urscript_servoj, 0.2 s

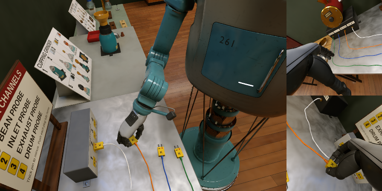R joints 17 17 -35 112 -9 -89 44, 446 -162 77, -1 -8 -100, 98 -18 0, 19, tips 15 30 124, 21 64 125, 4 64 125. L joints 35 41 -28 134 33 -104 47, 428 221 246, 0 0 -100, -100 0 0, 96, tips 15 12 123, 21 -106 124, 4 -106 125. Torso joints 377. Base. Camera 595 96 600, -46 -53 -72, -69 72 -9
servoj([0.2928, 0.2892, -0.6038, 1.9535, -0.1525, -1.5602, 0.7743]) # right
rq_move(204) # right
set_thumb([0.015, 0.030, 0.124]) # right
set_index([0.021, 0.064, 0.125]) # right
set_middle([0.004, 0.064, 0.125]) # right
servoj([0.6137, 0.7197, -0.4903, 2.3470, 0.5727, -1.8071, 0.8262]) # left
rq_move(0) # left
set_thumb([0.015, 0.012, 0.123]) # left
set_index([0.021, -0.106, 0.124]) # left
set_middle([0.004, -0.106, 0.125]) # left
set_torso([0.377])
set_base([0.000, 0.000, 0.0000])

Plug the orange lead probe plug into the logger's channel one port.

servoj([0.3599, 0.4121, -0.5888, 1.9251, 0.1357, -1.3786, 0.5200]) # right
rq_move(244) # right
set_thumb([0.018, 0.057, 0.113]) # right
set_index([0.020, 0.046, 0.118]) # right
set_middle([0.004, 0.054, 0.121]) # right
servoj([0.6128, 0.7197, -0.4913, 2.3462, 0.5716, -1.8064, 0.8260]) # left
